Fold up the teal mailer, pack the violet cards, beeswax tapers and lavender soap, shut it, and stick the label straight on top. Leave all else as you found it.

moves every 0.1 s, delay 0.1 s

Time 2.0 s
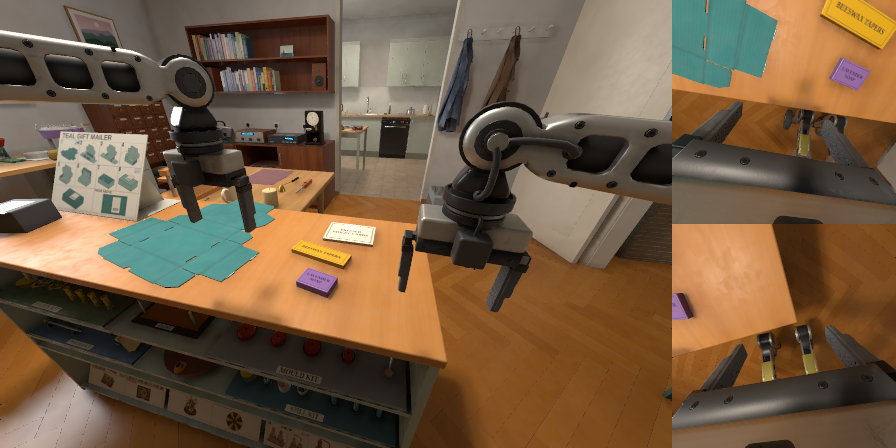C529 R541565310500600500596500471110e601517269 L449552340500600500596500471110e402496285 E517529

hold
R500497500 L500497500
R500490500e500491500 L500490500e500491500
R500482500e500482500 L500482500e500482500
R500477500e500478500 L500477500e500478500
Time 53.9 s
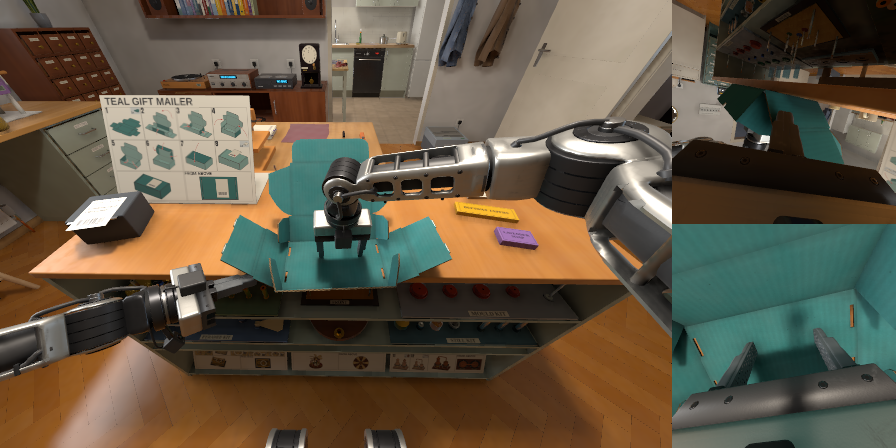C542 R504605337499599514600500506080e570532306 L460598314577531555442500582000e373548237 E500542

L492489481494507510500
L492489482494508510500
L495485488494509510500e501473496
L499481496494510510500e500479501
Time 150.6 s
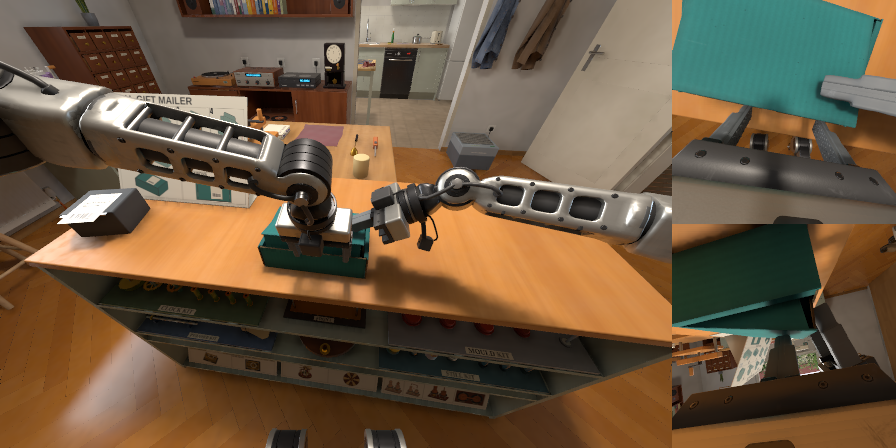C542 R503580333414550512486500401000e608543285 L494587321503597526599500486085e423516300 E500542

R499511493 L497481474e495485494
R499512494 L497472480e495481492
R500512495500500499500 L498478488e496485493
R500511495e499499501
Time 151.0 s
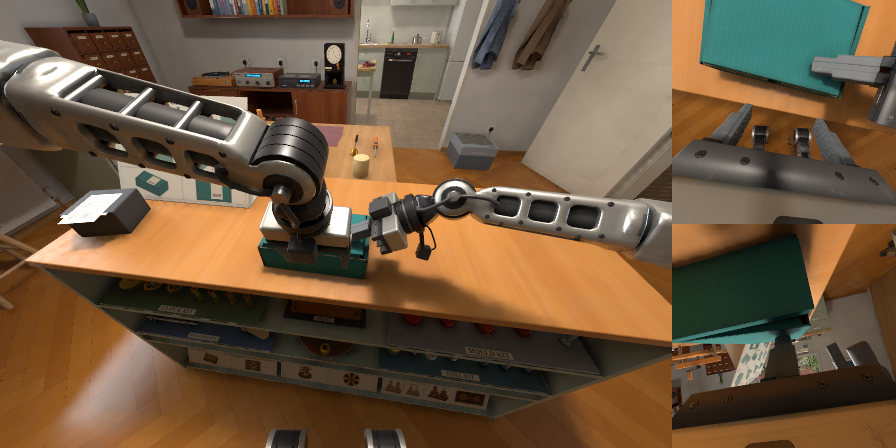C542 R503585331415552512486500401000e608544285 L493578312504596526599500487085e421510298 E500542

R500508497
R500503499500500499500
R501493500 L500500500
R502483501
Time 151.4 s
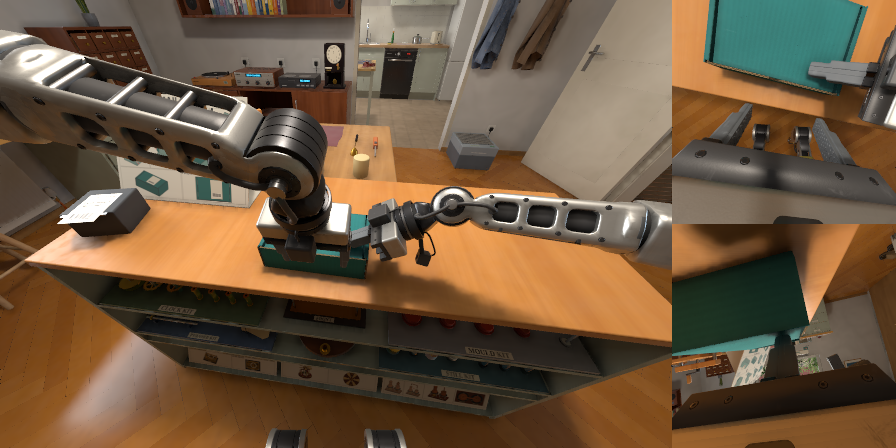C542 R503587329416553512486500401000e609543285 L493577311503597526599500487085e421508297 E500542

R503478501
R502479500
R501486499
R500493500
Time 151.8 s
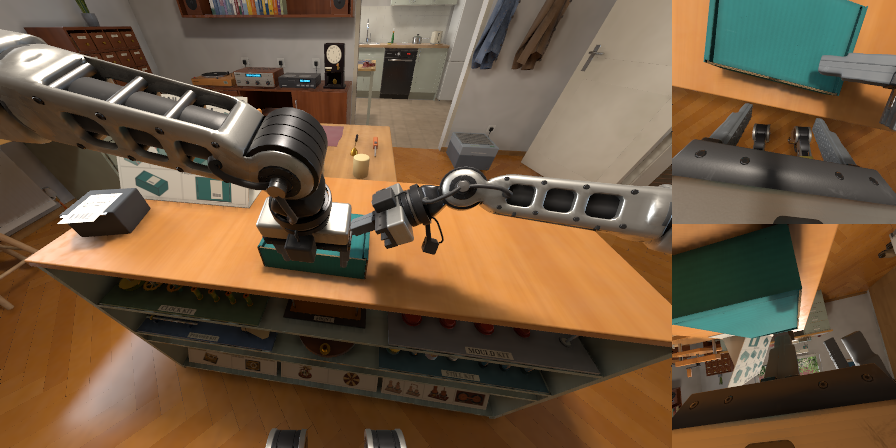C542 R504578329416553512486500401000e610539284 L493577311503597526599500487085e421508297 E500542

hold
hold
hold
R500500500500500500530 L480499503493486489460
L459497506486472478460
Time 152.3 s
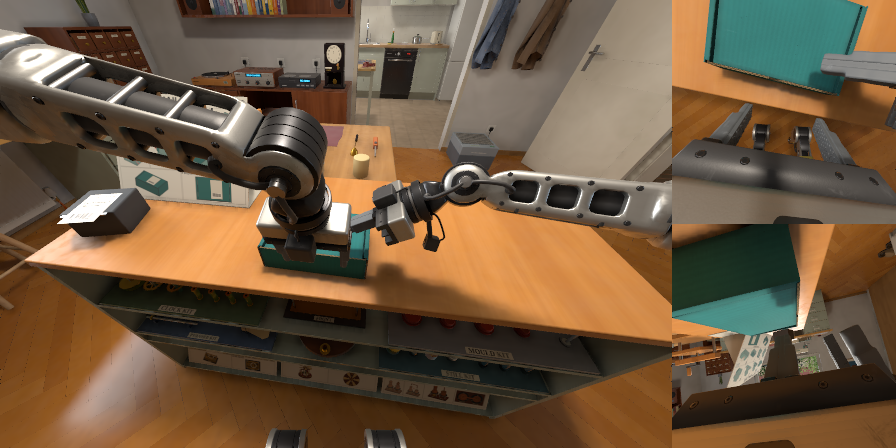C542 R504577329416553512486500401000e610539284 L493577311503597526599500487085e421508297 E500542

L450496507484468474460
R499500501501497499500 L452496507484468475500
R497498505508486493500 L453495509484468475500
R493495508516474486500 L452495510484468475500
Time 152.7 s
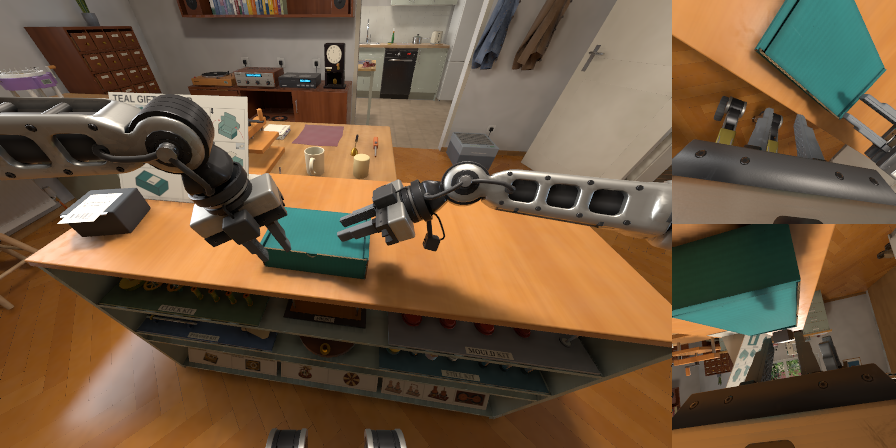C542 R504577330416553511488501401030e610539285 L473575314530595511588468535030e391520279 E500542

R492493510519469484500 L451494510484468475500
R493493512519469483500 L452494511484468476500
R493494512519469483500e463480523 L453494511483469476500
R493494513519468483500 L453494510481469476500
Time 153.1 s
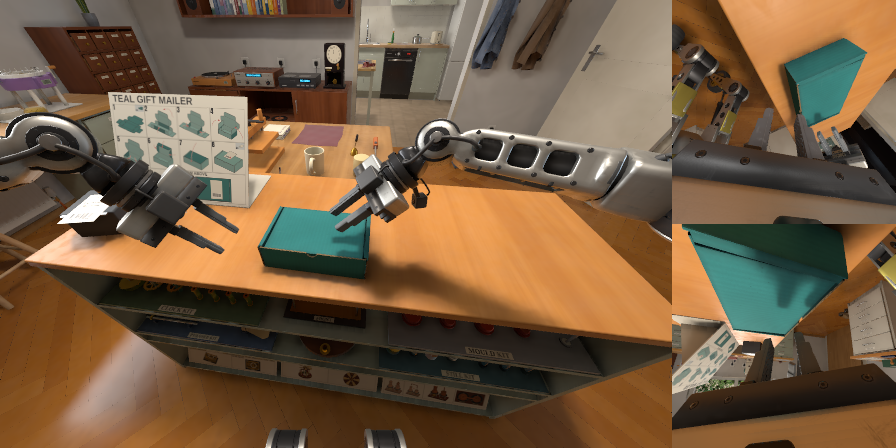C542 R501575334430571493534524409030e597535295 L452573318559580512543456579030e375530254 E500542

R494494514519468483500 L453494509478470477500
R495493514520468483500 L455494509477472478500
R495493515520469483500 L456494508476472478500
R494492516519469483500 L455494508476472477500
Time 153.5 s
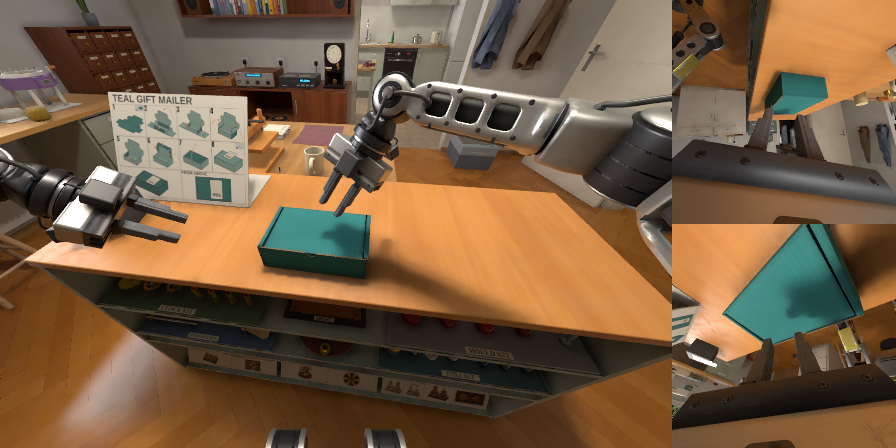C542 R498571340456589489578532446030e579526302 L431570322577560522488479597030e372534240 E500542

R494492516519468483500 L454495509476472477500
R494492517520468484500 L453495510476472477500
R494491518520469484500 L453495510476472477500
R494490517518471484500 L452495510477472477500
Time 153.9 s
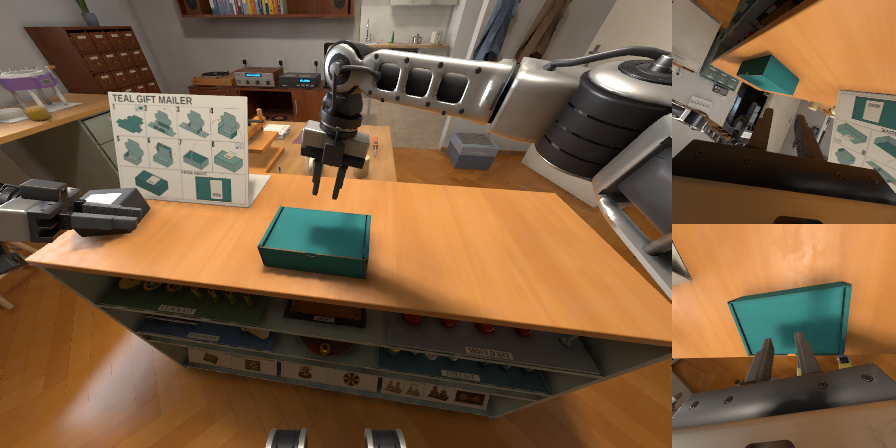C542 R495568347483598502598517499030e564519304 L411567326582542538449526582030e372534234 E500542

R496494511511482490500 L450495511478473475500
R498498504504494497500 L449494511480473472500
L449493511481473471500
L447493511482473471500
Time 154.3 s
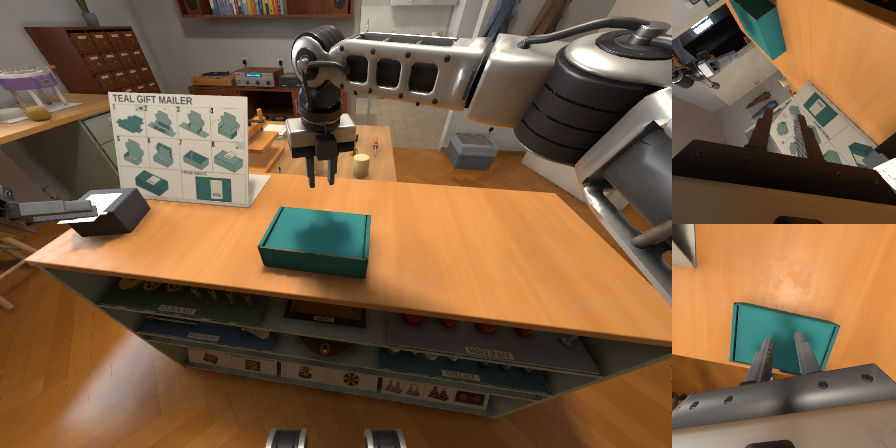C542 R493565352495599516596500528030e556515304 L388565331575527560442571541030e372535232 E500542

L446493511482474471500
L446494511482474471500
L447495510482474472500
L452496508484476474500
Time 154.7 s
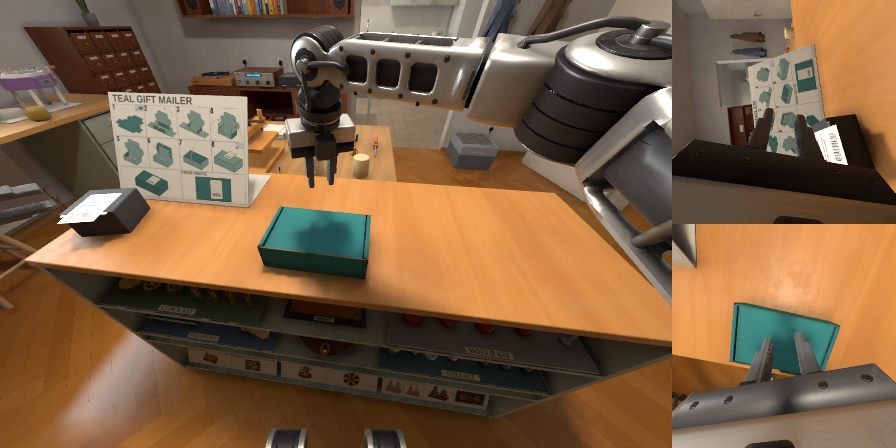C542 R493565352495598517596500528030e556515304 L364562336556517582474596498030e372535232 E500542

L470498506490485483500
L488499503496494493500
hold
hold
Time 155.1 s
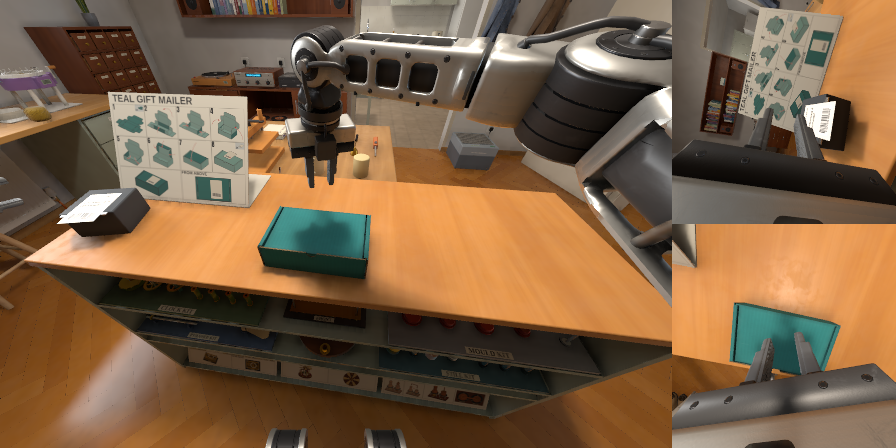C542 R493565352495598517596500528030e556515304 L350561338540518590503598480030e372535233 E500542

hold
L499518500504499501500
L498535499508498501500
L498541499509497502500
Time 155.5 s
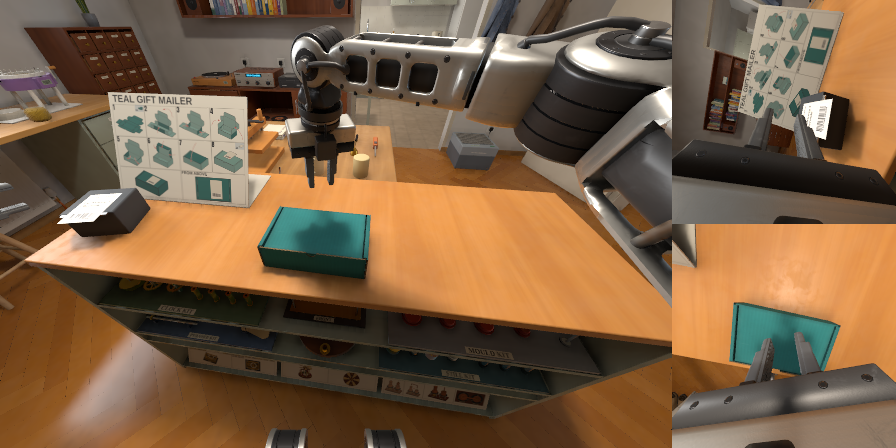C542 R493565352495598517596500528030e556515304 L350566338539514591502599483030e372535234 E500542

L499540500509497502500
L500536503509498501500
L501530507507498501500
L503519512504499501500
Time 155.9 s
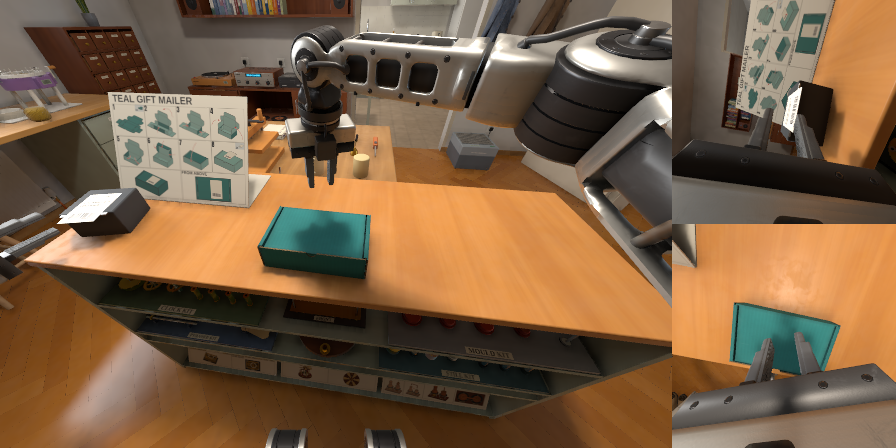C542 R493565352495598517596500528030e557515304 L349583338535503594500600497030e373541243 E500542

L506509516502500501500
L507503518
L506500517
L504499510
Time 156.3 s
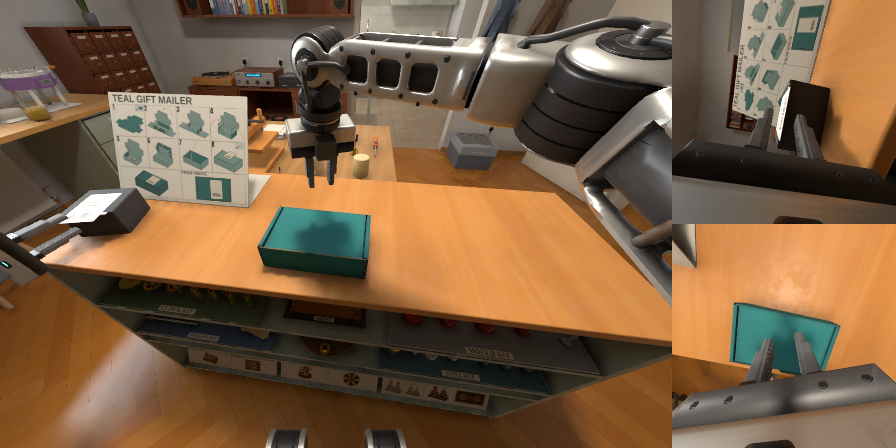C542 R493565352495599517596500528030e556515304 L352586345535500594499600500030e375547251 E500542

hold
hold
L499500500
hold
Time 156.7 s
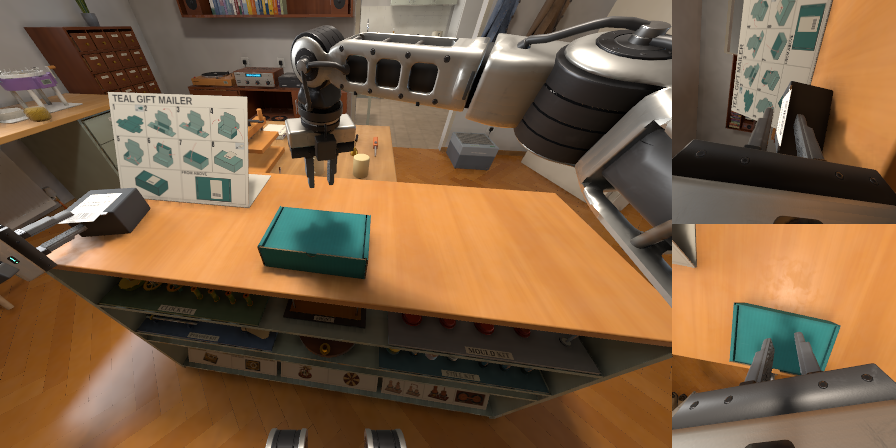C542 R493565352495599517596500528030e556515304 L352586347535501594499600500030e376547252 E500542

hold
L501500500500500500470
hold
hold
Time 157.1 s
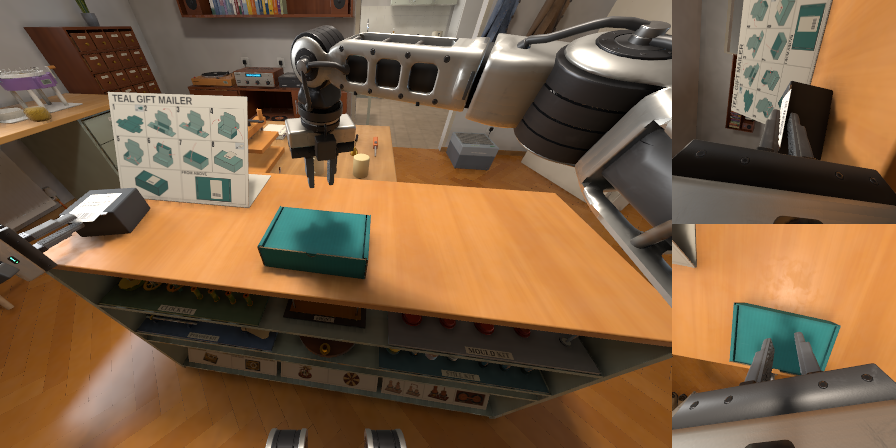C542 R493565352495599517596500528030e556515304 L352586347535501594499600500001e376547252 E500542

hold
L499500500
hold
hold
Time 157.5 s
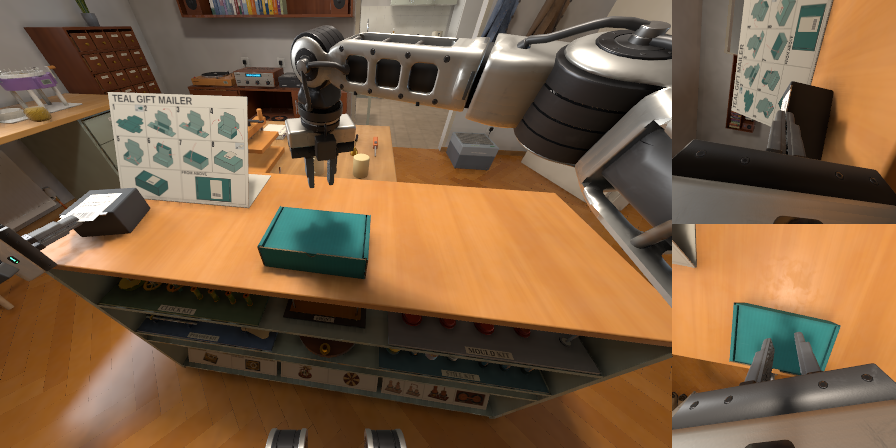C542 R493565352495599517596500528030e556515304 L352586347535500594500600500000e376547252 E500542

L499491498
L498481495
L500472489500500500500
L507469487
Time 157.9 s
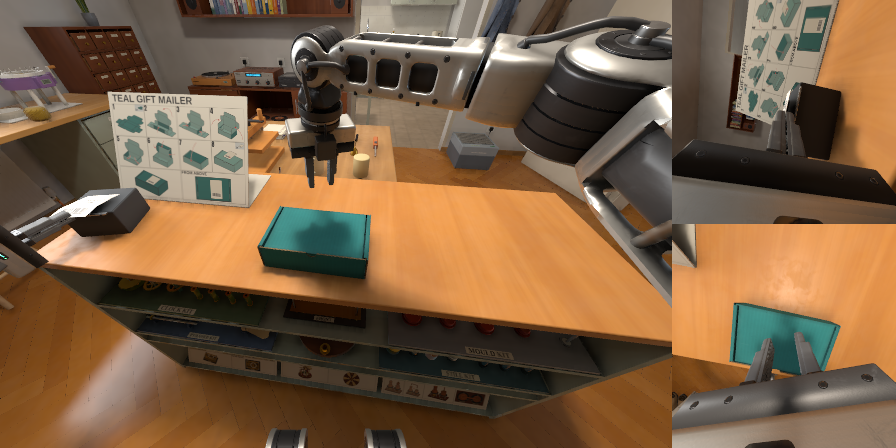C542 R493565352495599517596500528030e556515304 L352581345534501594499600500000e375544249 E500542

L527478489500502500500
L546490492499504500500
L555496494499504500500
L557499494499504500500
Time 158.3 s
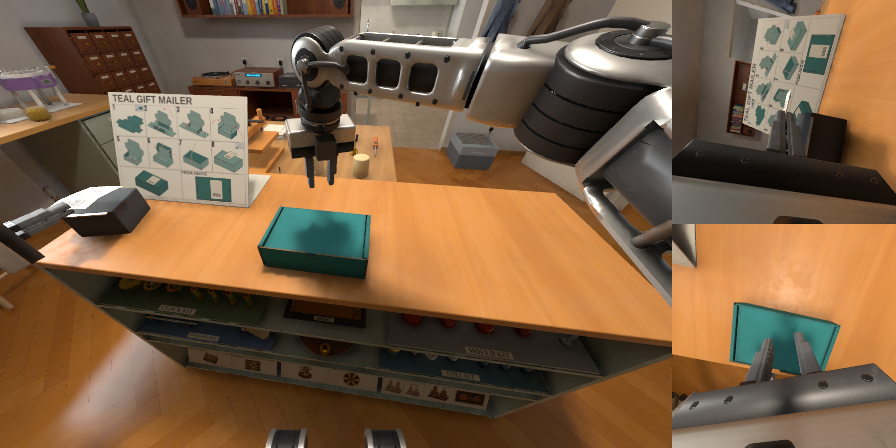C542 R493565352495599516596500528030e556515304 L366573341537501593500600499000e372536235 E500542

L558501494499504500500
L557501495499504500500
L557500495498504500500e500501492
L557500495498505500500
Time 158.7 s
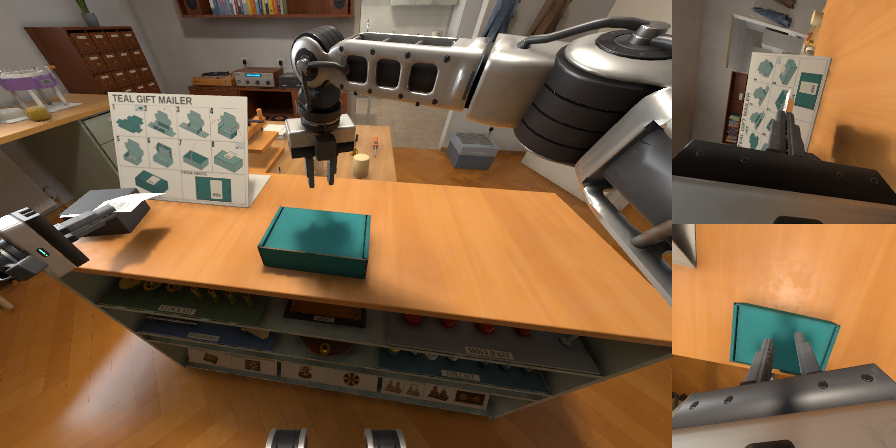C542 R493565352495599517596500528030e556515304 L392573339542503591499600497000e372533228 E500542

L556500495499505500500
L556499495499504499500
L557500495499504499500
L557501495499504500500
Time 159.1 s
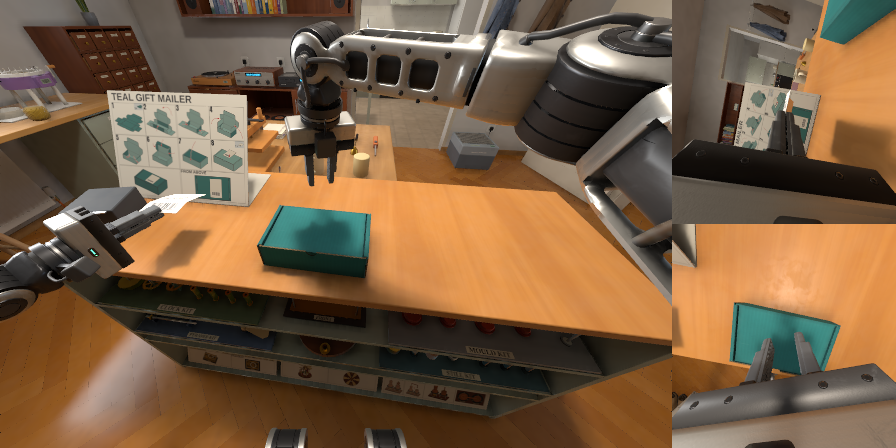C542 R493564352495599517596500528030e556514304 L417572337548505588500600495000e372534228 E500542

L557501495499504501500
L556500495499504501500e501505525
L556500495499504500500e502505531
L556500495499504500500e504505536
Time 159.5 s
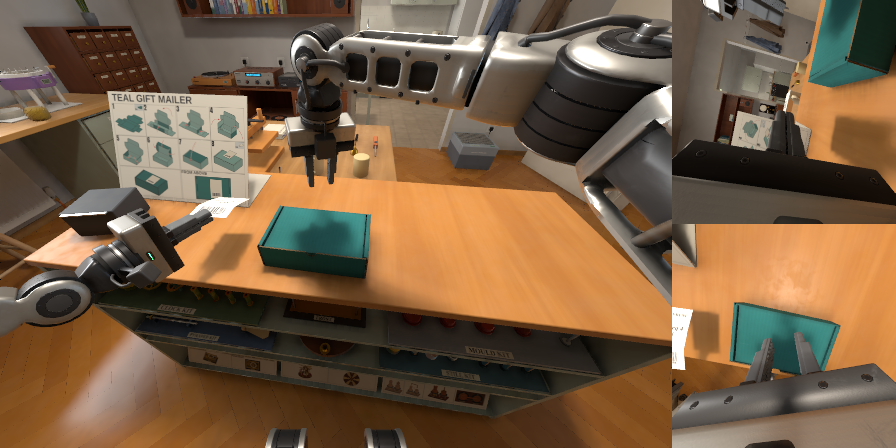C542 R493565352495598517596500528030e556515304 L442573335553506584499600493000e372537236 E500542

L556501495499504500500
L556500495499503500500
L556501494498503501500
L555500495498504501500
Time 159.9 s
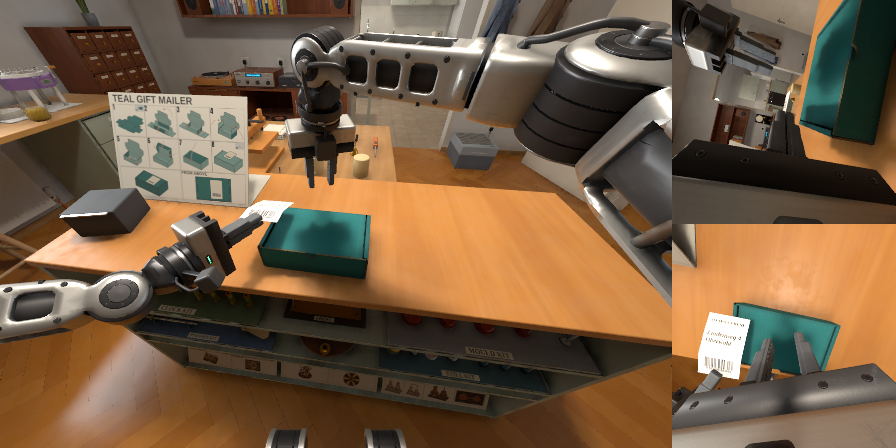C542 R493565352495599517596500528030e556515304 L468573332558507581499600492000e376540254 E500542

L554500495499504500500e528505551
L550500495499503500500
L531500497
L512500499500501500500
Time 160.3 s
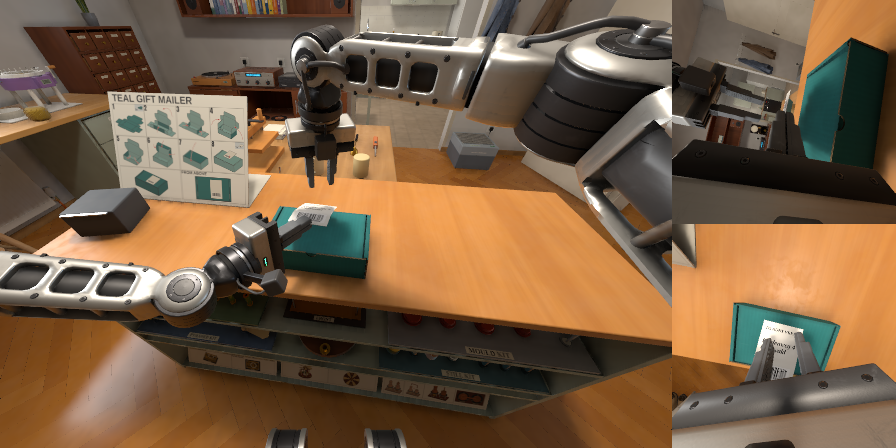C542 R493565352495599517596500528030e556515304 L490573330562509578498599490000e387543276 E500542

hold
hold
hold
R500516499 L498511500500499499500
R499532499 L496521499500498499500
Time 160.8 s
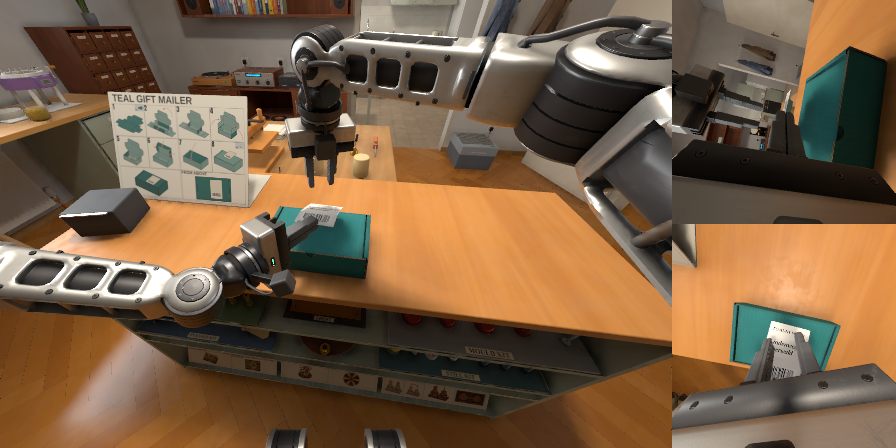C542 R493565352495599517596500528030e556515304 L491573330562509578498599490000e390543279 E500542

R499538499 L497521499
R499535499 L499516499500499500500
R499531499 L500515500
R500525500 L500514501
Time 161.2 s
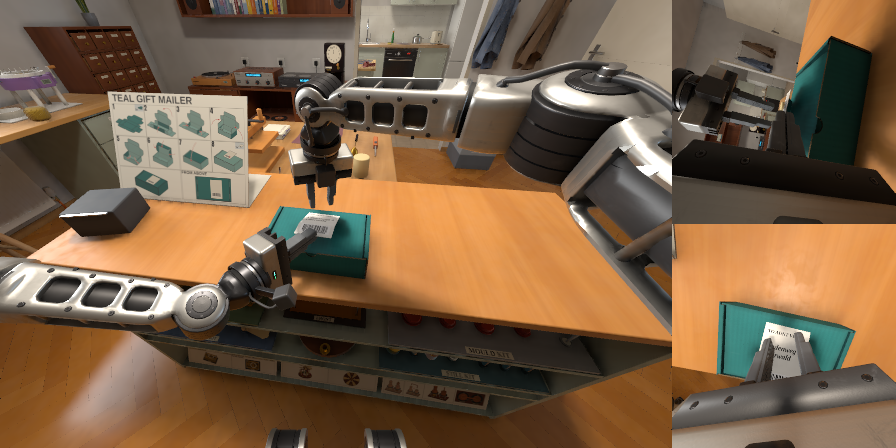C542 R493580351495599516596500528030e557522305 L490581330561509579499599490000e390549279 E500542

R500519500 L500508500
R500513500
R500507500
hold
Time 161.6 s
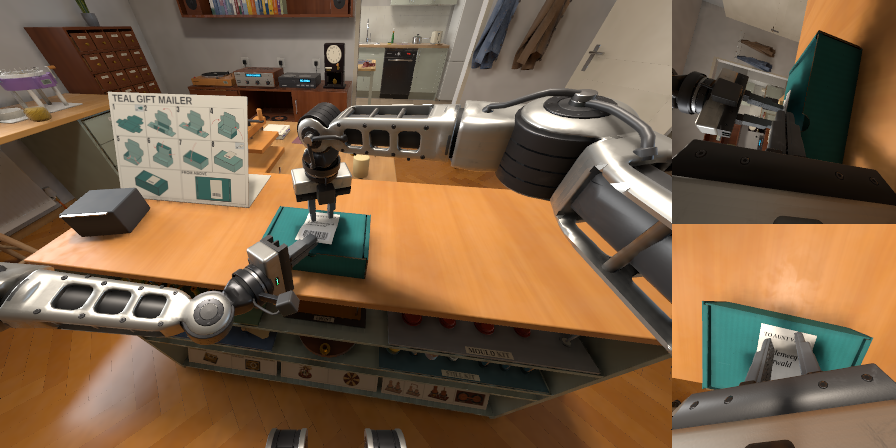C542 R493588352495598517596500528030e557526306 L490585330560509579499599490000e391551279 E500542

L500500499
hold
L500500499500500500510
L500500499500500500508
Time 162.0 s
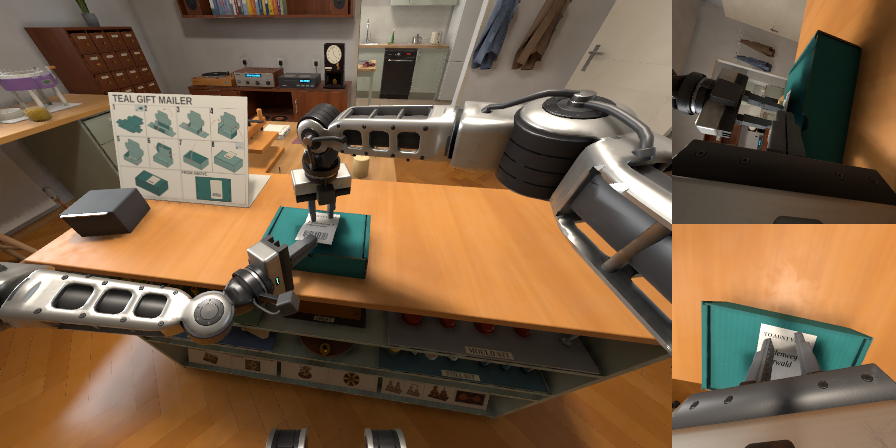C542 R493588352495598517596500528030e557526306 L490585330560509579499599490000e391551279 E500542

hold
hold
hold
hold
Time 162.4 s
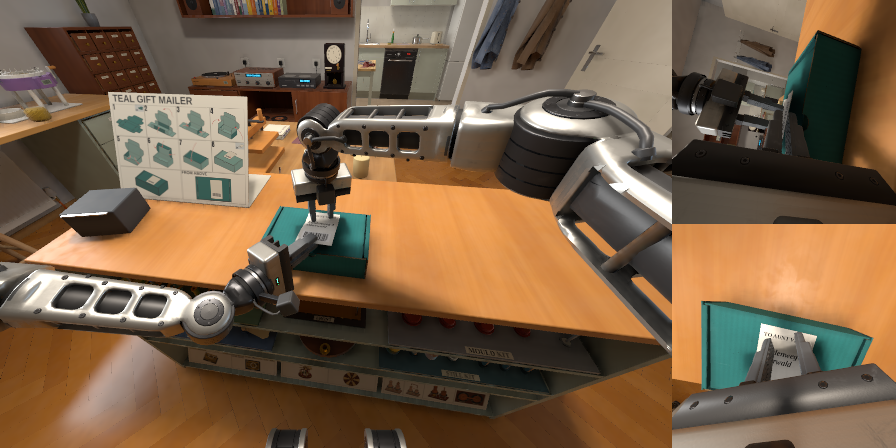C542 R493588352496598517596500528030e557526306 L490585330560509579499599490006e391551279 E500542

hold
hold
L499500499
L493499492
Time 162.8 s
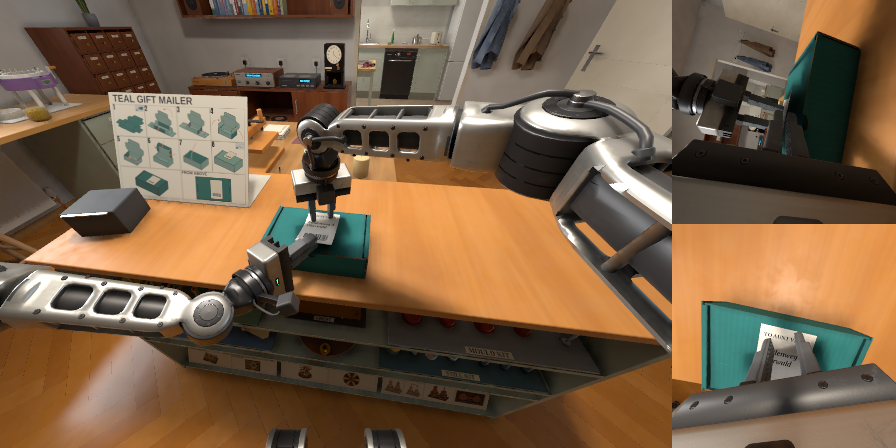C542 R493588352496598517596500528030e557526306 L490585330560509579499599490006e391551279 E500542

L485498486
L474494488
R500505499 L465490494
R499498494 L459488501
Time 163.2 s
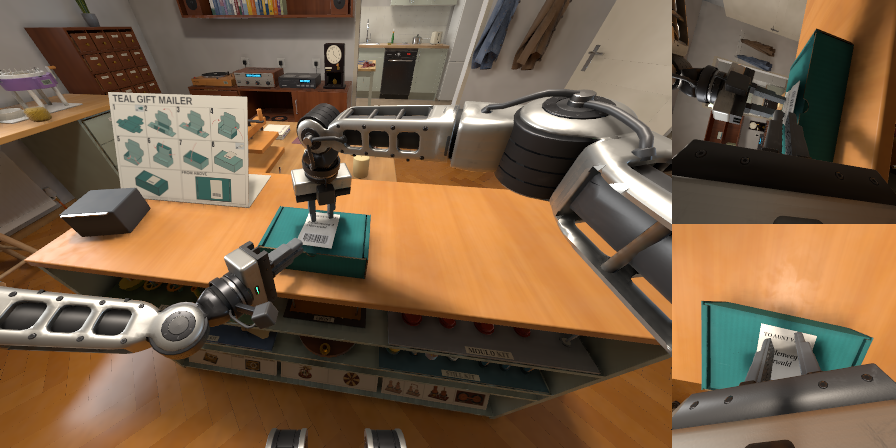C542 R493588352496598517596500528030e557526306 L481583325560509579499599490006e385549272 E500542

R498492487 L457487505
R497492480 L456486505
R496499476 L456486505
R497509484 L456486506
